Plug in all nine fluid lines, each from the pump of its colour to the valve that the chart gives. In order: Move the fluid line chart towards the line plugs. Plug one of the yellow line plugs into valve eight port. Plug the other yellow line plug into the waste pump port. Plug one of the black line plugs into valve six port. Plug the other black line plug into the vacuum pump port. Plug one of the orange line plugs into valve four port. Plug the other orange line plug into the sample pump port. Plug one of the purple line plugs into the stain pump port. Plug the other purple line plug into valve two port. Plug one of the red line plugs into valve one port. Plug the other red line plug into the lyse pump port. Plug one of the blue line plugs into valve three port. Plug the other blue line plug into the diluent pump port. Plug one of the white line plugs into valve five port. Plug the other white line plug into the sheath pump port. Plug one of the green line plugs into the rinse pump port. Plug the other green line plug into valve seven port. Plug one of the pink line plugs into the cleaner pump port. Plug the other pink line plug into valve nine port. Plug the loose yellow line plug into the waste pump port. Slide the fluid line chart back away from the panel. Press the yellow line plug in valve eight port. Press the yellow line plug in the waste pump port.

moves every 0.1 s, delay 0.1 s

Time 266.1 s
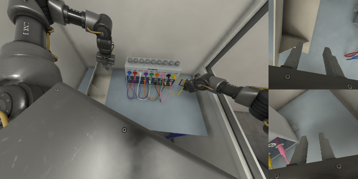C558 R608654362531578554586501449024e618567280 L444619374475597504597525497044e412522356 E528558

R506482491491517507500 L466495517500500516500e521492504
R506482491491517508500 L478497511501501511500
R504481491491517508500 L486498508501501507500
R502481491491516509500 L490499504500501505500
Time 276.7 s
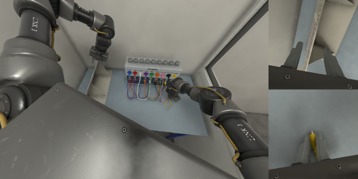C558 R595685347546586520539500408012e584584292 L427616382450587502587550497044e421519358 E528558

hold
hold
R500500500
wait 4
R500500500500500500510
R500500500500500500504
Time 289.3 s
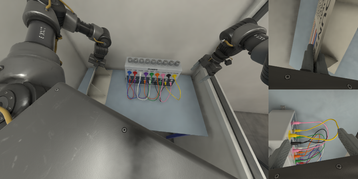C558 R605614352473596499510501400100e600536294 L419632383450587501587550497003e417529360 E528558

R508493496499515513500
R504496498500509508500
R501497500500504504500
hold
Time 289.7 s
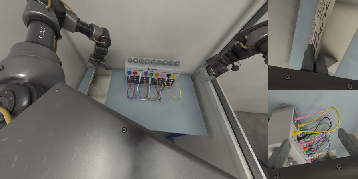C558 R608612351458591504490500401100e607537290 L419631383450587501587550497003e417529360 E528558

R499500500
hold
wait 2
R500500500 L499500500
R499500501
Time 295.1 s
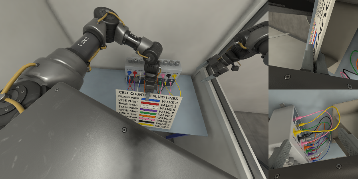C558 R608612352458591504490500401100e607537290 L521631315493586450510550586003e469543362 E528558

hold
hold
hold
L504499506e503497499
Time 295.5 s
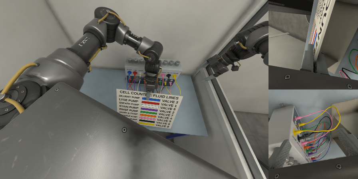C558 R608612352458591504490500401100e607537290 L521631316494587450510550586003e470543361 E528558

R500500500 L507499513e505495499
L508499518e505494499
L506499518500499500500e503497499
L504499518e502496500
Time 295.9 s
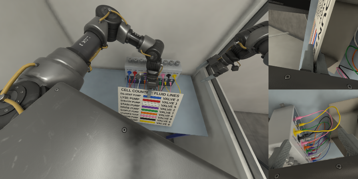C558 R607612352458591504490500401100e607537290 L523630321494586450511550586003e471541361 E528558

L503499518
L502500517
L503499517
L503499517501500500500
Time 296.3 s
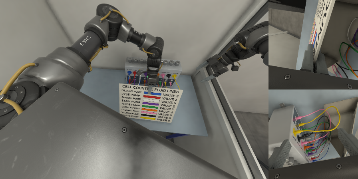C558 R608612352458591504490500401100e607537290 L525631328494586450510551586003e472541360 E528558

L503499517
L502500518
L502500517
L501499517
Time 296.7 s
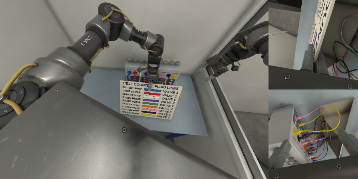C558 R607612352458591504490500401100e607537290 L526631334494586449510551585003e474540360 E528558

L502499516502500500500
L502499516
L502499516
L502499515
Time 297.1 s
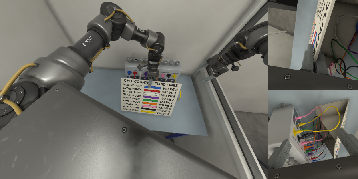C558 R607612352458591504490500401100e607537290 L526631340494586450510550586003e476539359 E528558

L501499514
L501499513
L501499512
L501500510
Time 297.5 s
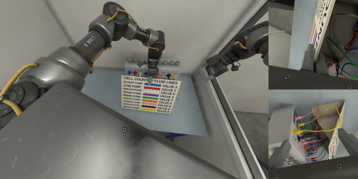C558 R608612352458591504490500401100e607537290 L527631346494586450510550586003e478539358 E528558

L501500509
hold
L500499503
L500499501
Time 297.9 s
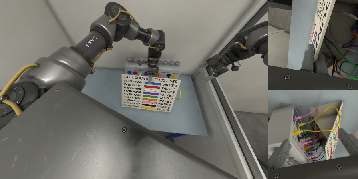C558 R607612352458591504490500401100e607537290 L527631348494586450511550586003e480539358 E528558

hold
hold
L500500500
L500501500500499500529
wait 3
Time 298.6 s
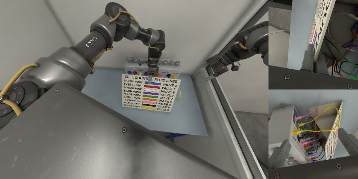C558 R608612352458591504490500401100e607537290 L527631349494587450511550586005e480539358 E528558

hold
hold
hold
hold
L501487507
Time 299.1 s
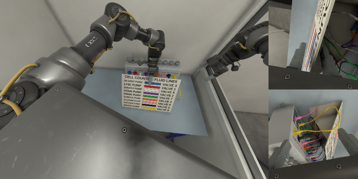C558 R607612352458590504490500401100e607537290 L527632349495587450510550586032e480539358 E528558

L501474515
L503465520
L501469517
L496483510502501500500
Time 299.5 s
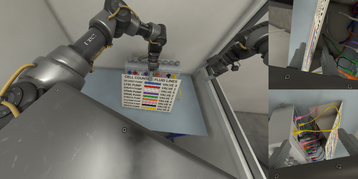C558 R608612352458591504490500401100e607537290 L528624353495587450510550586032e481534357 E528558

L488498504505501499500e482490506
L480502504508501497500
L474496510511501496540
L462490516516501494540
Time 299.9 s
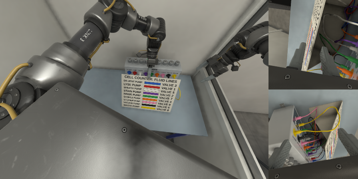C558 R607612352458590504490500401100e607538290 L524620356496589455512545589032e475529358 E528558

L452486518520501491540
L445483519522499488540e408476504
L441483517520498487537
L439484513516497486500
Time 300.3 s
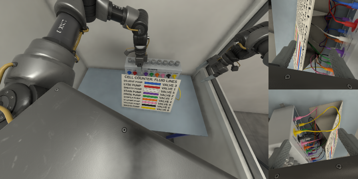C558 R607612352458590504490500401100e607538290 L507616363506598479516520597077e447521362 E528558

L440485509511496486500
L441487505505496484500
L445489502500497483500
L456492500498498485500
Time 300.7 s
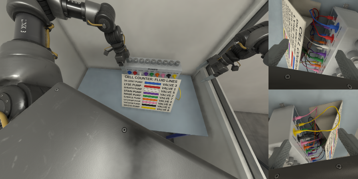C558 R608612352458590504490500401100e607537290 L484609367526596497512500599100e409522355 E528558

L471494500498499489500
L486497500499500494500
hold
hold
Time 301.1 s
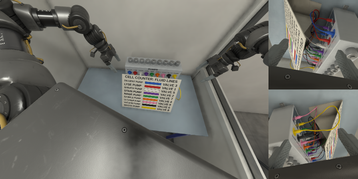C558 R608611352458591504490500401100e608537290 L471607368542591496511500599100e388530344 E528558

hold
hold
R498503501502499500460
R497508504505497500460
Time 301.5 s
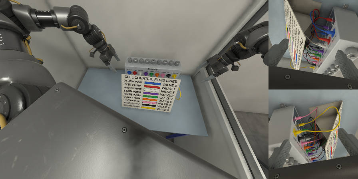C558 R607612352458590504490500401100e607537290 L470607368542591495511500599100e386530344 E528558

R496516507508494501460
R495521510511492502460
R494525511514491503460
R493527512515491503465
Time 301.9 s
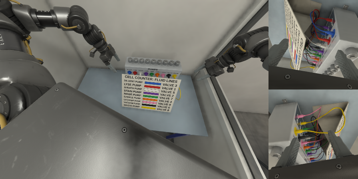C558 R606617354456589510497509400054e611541288 L470607368542591495511500599100e387530344 E528558

R492528512516490502500
R492528512516490501500
R491528512517490501500
R492527511517491501500
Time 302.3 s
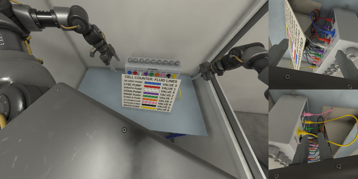C558 R603628359451585521510529405019e616551284 L470607368542591495511500599100e387530344 E528558

R491527511518491501500
R491525511518492501500
R490523510518492502500
R489522509518493503500
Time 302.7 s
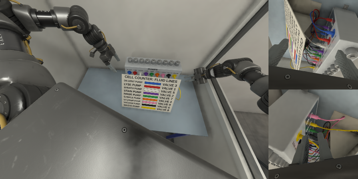C558 R599639363447578534520551416019e620561280 L470607368542591495511500599100e387530344 E528558

R489520509518493503500
R488519509518494503500
R487516509518494503500
R486516508518494503500
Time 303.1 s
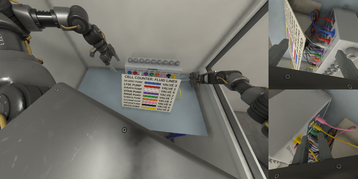C558 R595646367440566546526569433019e620572277 L470607368542591495511500599100e387530344 E528558

R485514508518494503500
R484514507518495503500
R484513506519496502500
R484512504519496501500
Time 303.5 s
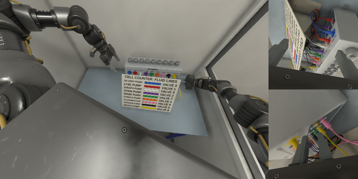C558 R589652370434551555527584454019e615583276 L470607368542591495511500599100e387530344 E528558

R483512503519497500500
R482511502518498498500
R485510501515500496500
R487509500512501495500
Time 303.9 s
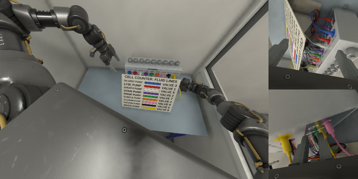C558 R582657372431537563529593478019e609593274 L470607368542591495511500599100e387530344 E528558

R491507500508501496500
R494505499506501497500
R497502500503501498500
hold
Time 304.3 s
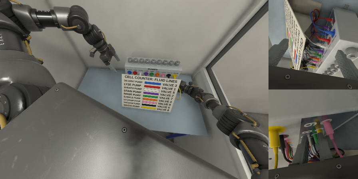C558 R578660372434532568535593489019e608598271 L470607368542591495511500599100e387530344 E528558

hold
hold
R497503499503502497500
R493507499506503493500
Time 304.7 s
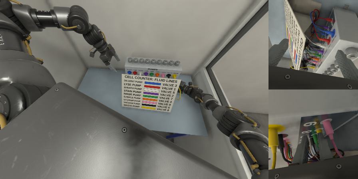C558 R578660372435532569535593490019e608598271 L470607368542591495511500599100e387530344 E528558

R490511499507505489500
R489511500506507487500
R490511501505508487500
R491511503504507489500
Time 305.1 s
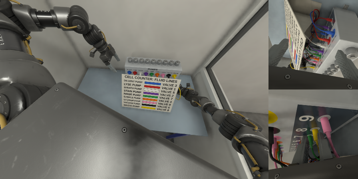C558 R574664372445535576549587495019e610600267 L470607368542591495511500599100e387530344 E528558

R492509505502505492500
R493506505
hold
R499501501
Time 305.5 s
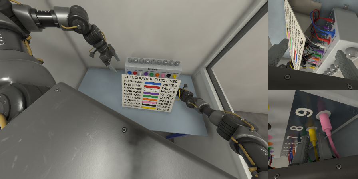C558 R572668373453538580556582494019e609602267 L470607368542591495511500599100e387530344 E528558

hold
R500500500500500500480
hold
hold
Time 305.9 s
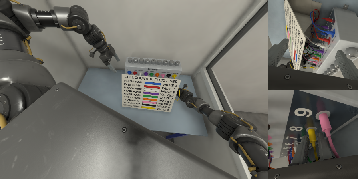C558 R571668374453538580556582494019e608602267 L470607368542591495511500599100e387530344 E528558

hold
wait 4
R500500502
R500501505
R501501508
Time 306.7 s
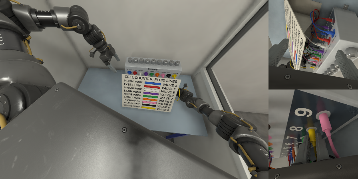C558 R571668374453538580556583494012e608602267 L470607368542591495511500599100e387530344 E528558

R501501510
hold
R501501509 L500501503
L500501503
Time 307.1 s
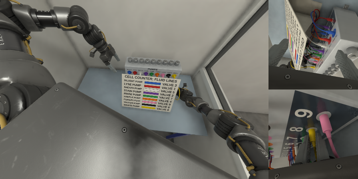C558 R571668375452538579556583494012e607602270 L470606368542591496511500599100e387530345 E528558

hold
R500501505
R500501502
hold
R501501501 L501501501
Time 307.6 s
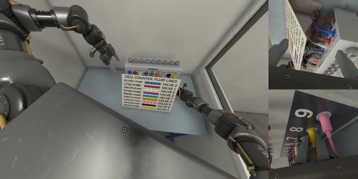C558 R571668375453538580556583494012e607602268 L470606368542591496511500599100e387530344 E528558

hold
hold
hold
R500501502500501500510
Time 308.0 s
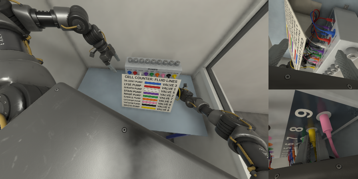C558 R571668374453538580556583494012e608602268 L470607367542591495511500599100e387530344 E528558

R500501502500501500507
R500500501
hold
R501498498
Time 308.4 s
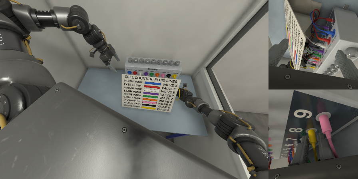C558 R571668374453538580556583494019e607602267 L470607367542591495511500599100e387530344 E528558

R503497495500499501500
R505495493499498503500
R508491493498495506500
R510488495497494510500
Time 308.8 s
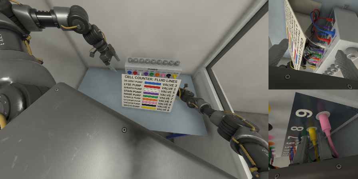C558 R572667373451537579554584494019e609602266 L470607367542591495511500599100e387530344 E528558

R512487498495492514500
R512487499492492515500
R514486501490493514500
R518485501490494507500
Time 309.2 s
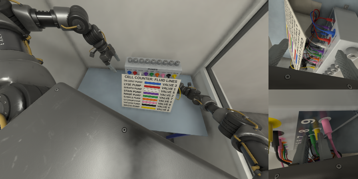C558 R577661372437533570539592492019e610599268 L470607367542591495511500599100e387530344 E528558

R520484499493494497500
R524480498497494490500
R525480496499494489500
R520478495501494494500
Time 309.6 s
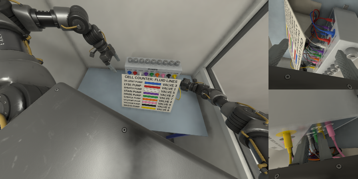C558 R586655371434541563543589487019e613591272 L470607367542591495511500599100e387530344 E528558

R512474496503493499500
R502476498503494503500
R493481501503497505500
R491489501502500504500
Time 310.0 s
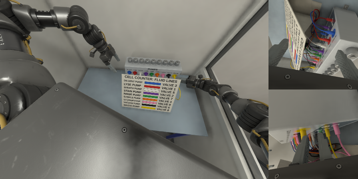C558 R589645370429540558545589494019e618584272 L470607367542591495511500599100e387530344 E528558

hold
R499499500501500501500
hold
hold
